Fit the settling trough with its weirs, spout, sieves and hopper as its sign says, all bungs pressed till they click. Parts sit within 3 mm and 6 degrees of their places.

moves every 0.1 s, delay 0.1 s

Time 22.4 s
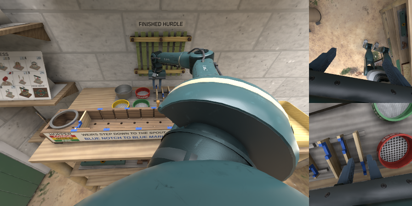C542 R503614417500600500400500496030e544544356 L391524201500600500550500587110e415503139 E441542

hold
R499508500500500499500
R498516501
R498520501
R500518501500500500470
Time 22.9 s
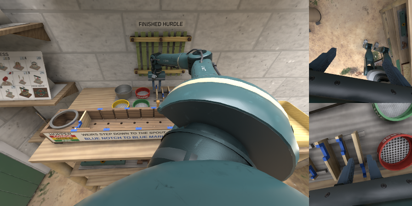C542 R503618417500600500400500496030e543545357 L391524201500600500550500587110e415503139 E441542

R500511499
hold
R500500500
hold
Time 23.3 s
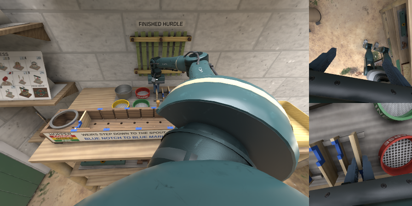C542 R503623417501600500400501496008e541547357 L391524201500600500550500587110e415503139 E441542

hold
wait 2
R500490500
R500478500
R500460500
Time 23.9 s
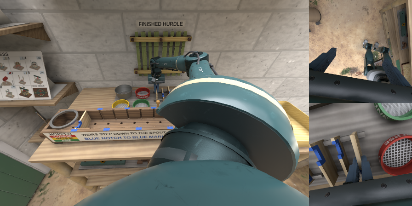C542 R503621417501600500400501496007e542546357 L391524201500600500550500587110e415503139 E441542

R498446499
R490441492
R479446482
R467461470
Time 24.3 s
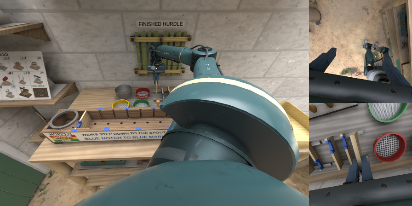C542 R501600416500600500400500496007e546542356 L391524201500600500550500587110e415503139 E441542

R458476460
R453490456e491495502 Le501500500
R451497454
R450500454
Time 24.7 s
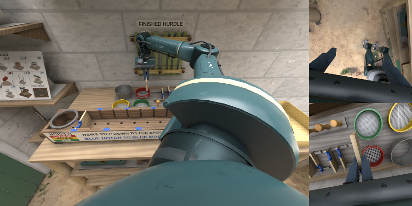C542 R482588398501600501400501496007e543538357 L391524201500600500550500587110e415502139 E441542

R450501453
R451501454
R451501454e469496503
R451500454e464494502
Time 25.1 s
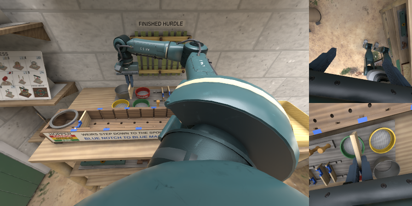C542 R461588378501600500400501496007e530538359 L391524201500600500550500587110e415502139 E441542

R452500454500500501500
R451501454
R451502454
R453506456
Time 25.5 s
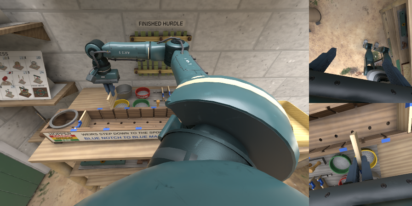C542 R443588361501600501400501496007e517536358 L391524201500600500550500587110e415502139 E441542

R458512461
R472516473
R486517486e485502495
R496511496e497502499
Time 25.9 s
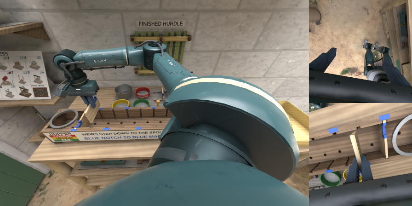C542 R426593345501600501400501496007e499538355 L391524201500600500550500587110e415502139 E441542

Re500502500
hold
R500500500
hold
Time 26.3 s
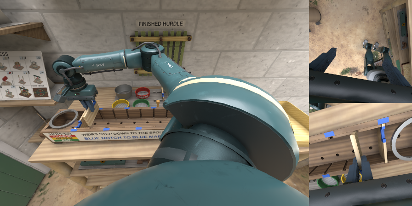C542 R424595343500600500400500496007e498539354 L391524201500600500550500587110e415502139 E441542

R500501500500500501500
R500503500
R500508500
R500513500
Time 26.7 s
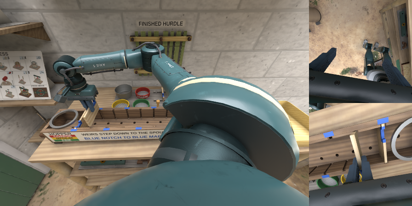C542 R424596343499600500400499496007e498539354 L391524201500600500550500587110e415502139 E441542

R500518500
R500523500
R500532499
R500538500
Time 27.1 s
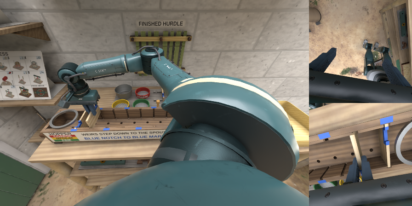C542 R424604343499600500400500496007e498542354 L391524201500600500550500587110e415502139 E441542

R501533500
R501521500
R500510500
hold
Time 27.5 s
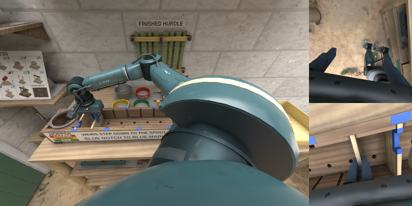C542 R424617343499600500400499496007e497548353 L391524201500600500550500587110e415502139 E441542

hold
R500501500500500500514
hold
hold
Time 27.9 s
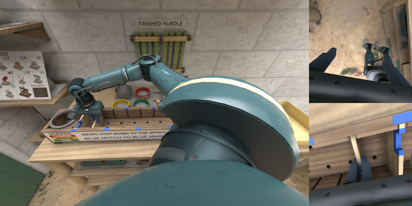C542 R424618343499600500400499496008e497548353 L391524201500600500550500587110e415502139 E441542

hold
R500498500
R500490500
R501480500
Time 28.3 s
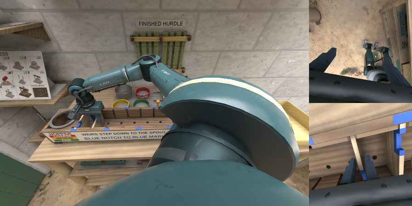C542 R424617343499600500400499496021e497548354 L391524201500600500550500587110e415502139 E441542

R503470502500502500500
R509465505499506500500e512482505 Le500501500
R526470515499518500500
R544481525498529500509
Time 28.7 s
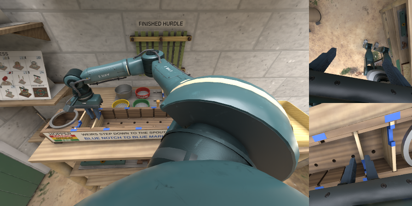C542 R427604345499600500400499503021e504541356 L391524201500600500550500587110e415502139 E441542

R555490530497536501500
R559496532497538501500
R558499532498539500500
R558500532498539500500
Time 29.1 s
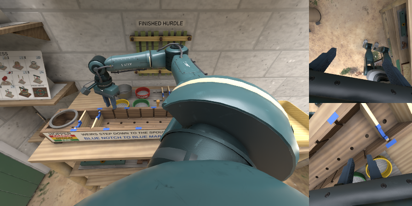C542 R451600358496600497416499554030e530541359 L391523201500600500550500587110e415502139 E441542

R558500532498539501500
R558500532499539502500
R558500533499539502500
R558500533499538502500
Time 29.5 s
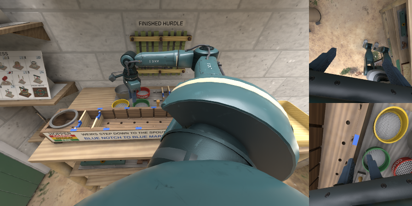C542 R472600370493600497453499588030e549541355 L391523201500600500550500587110e415502139 E441542

R558500533500538502500
R558500533500539502500
R558500533500539502500e532502478 Le500500500
R558500533501538502500e527504479
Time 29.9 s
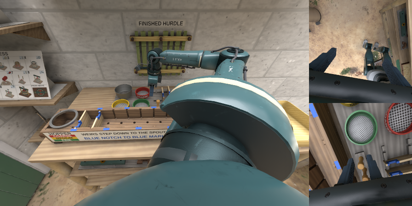C542 R501600386488599502517500599030e572541343 L391523201500600500550500587110e415502139 E441542

R559500533501538501500e523503481
R559500534502539501500e517501484
R559500534502539501500e514501486
R559500533503538501500
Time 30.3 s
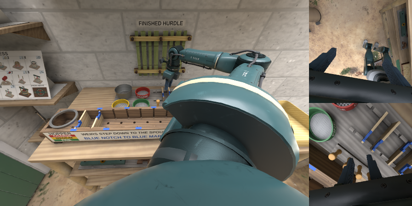C542 R523601399488599509563501578030e578542337 L391523201500600500550500587110e415502139 E441542

R559504533503538501500
R558509532503538501500
R552521528503533500500
R542531523502527499500e492504508 Le500500500
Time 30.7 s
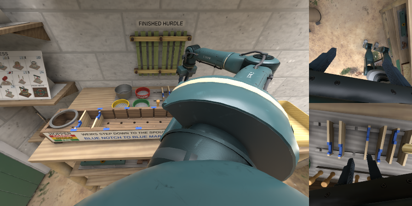C542 R548603413493598517595501531030e581541335 L391523201500600500550500587110e415502139 E441542

R525531514502516499500
R510524507501506500500
R502514502
hold
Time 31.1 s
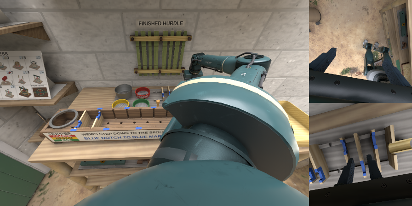C542 R561615419498598520600501504030e578543338 L391523201500600500550500587110e415502139 E441542

hold
hold
hold
hold
R500509499501501499500
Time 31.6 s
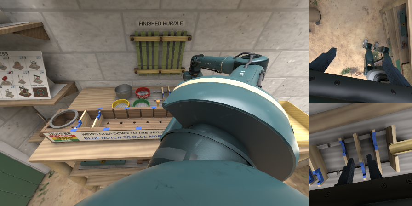C542 R561616420498598520600501505030e578543338 L391523201500600500550500587110e415502139 E441542

R500517498
R500520498
R500518499500500500470
R500512500
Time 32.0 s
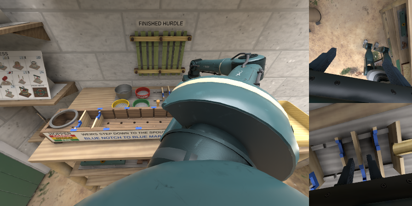C542 R561623419500598521600500504030e577543339 L391523201500600500550500587110e415502139 E441542

hold
hold
hold
hold
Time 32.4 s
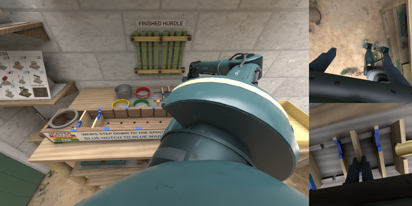C542 R560625419499598521600500504007e576543340 L391523201500600500550500587110e415502139 E441542

hold
hold
R501490500
R500477500
R500459500e510499491
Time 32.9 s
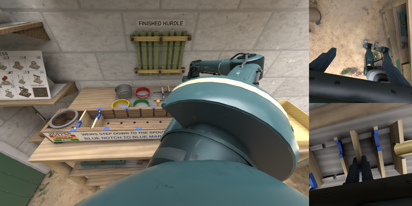C542 R561622419499598521600500504007e576543339 L391523201500600500550500587110e415502139 E441542

R497445498e512498489
R487440492e511496490
R475445485e508496493
R460461476e506498494
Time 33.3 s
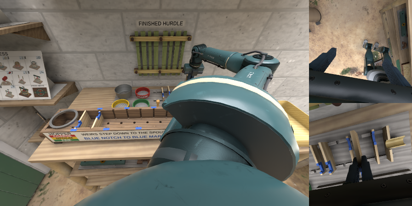C542 R555596416500598521600500504007e582541334 L391524201500600500550500587110e415502139 E441542

R449477469
R443490465
R441498463
R440502463e491501511
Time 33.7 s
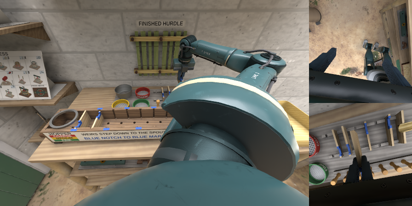C542 R536590403500598522600499504007e583540333 L391524201500600500550500587110e415502139 E441542

R440502463e487502514
R440501463e482501518
R441501463e477500521
R441502463
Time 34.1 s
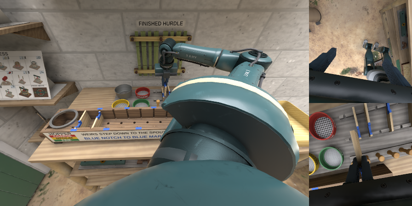C542 R511590388500598521600499504007e577540338 L391524201500600500550500587110e415502139 E441542

R442501463
R441501463
R442501463
R442501463
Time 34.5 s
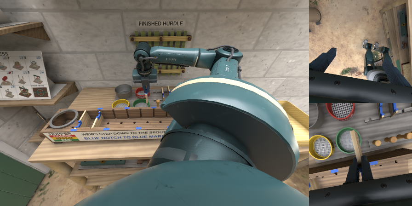C542 R486590372500598521600499504007e562540349 L391524201500600500550500587110e415502139 E441542

R442501463
R443501464e439500516
R443502464e438498511
R445506465e437500504
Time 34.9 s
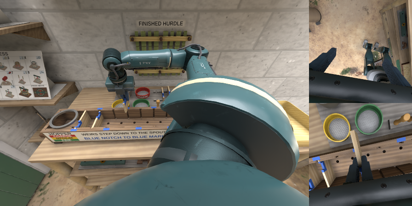C542 R461591356501598521600498504007e538541358 L391524201500600500550500587110e415502139 E441542

R450512468
R465516478
R482517488
R495511496
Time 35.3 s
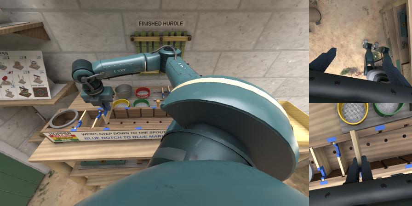C542 R443596345501598521600498504007e514543358 L391524201500600500550500587110e415502139 E441542

R499504499500500501500
hold
hold
R502502500
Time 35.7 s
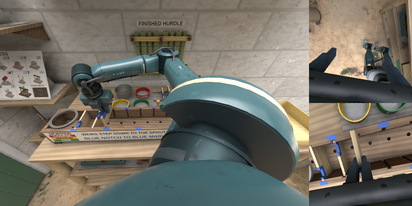C542 R442598344500598521600499504007e512544358 L391524201500600500550500587110e415502139 E441542

R503504500499500500500
R503507500
R501511500
R500518500
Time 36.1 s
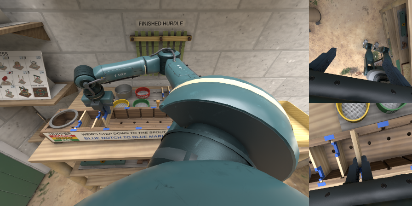C542 R443600344500598520600499504007e513544358 L391524201500600500550500587110e415502139 E441542

R500525499
R501533499
R501536499
R501530500
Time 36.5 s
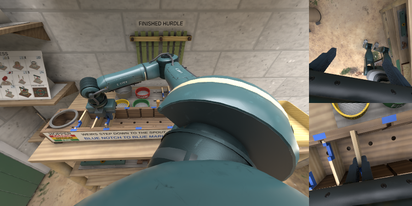C542 R443614344499598520600500504007e513550358 L391524201500600500550500587110e415502139 E441542

R500520500
R500510500
hold
hold
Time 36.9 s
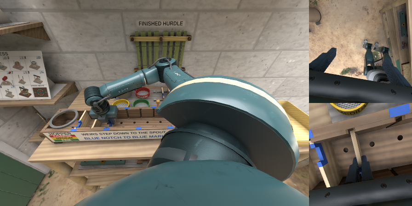C542 R443619344500598521600499504007e512552357 L391524201500600500550500587110e415502139 E441542

R501501500500500500514
hold
hold
hold
R499495501
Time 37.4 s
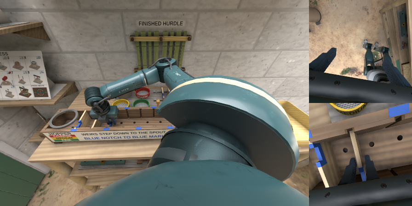C542 R443620344500598521600499504021e512553357 L391524201500600500550500587110e415502139 E441542

R499486501e502491502
R500474500e501485502
R501464501500499500500e503484502
R509463509499490500500
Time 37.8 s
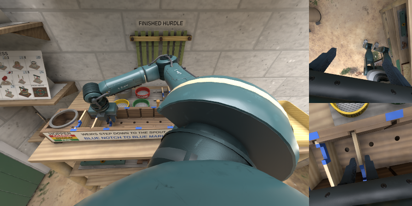C542 R443612344500598521600500504021e513547358 L391523201500600500550500586110e415502139 E441542

R522472521498475499500
R533482531497463499509
R538491535497457499500
R540496536497455499500
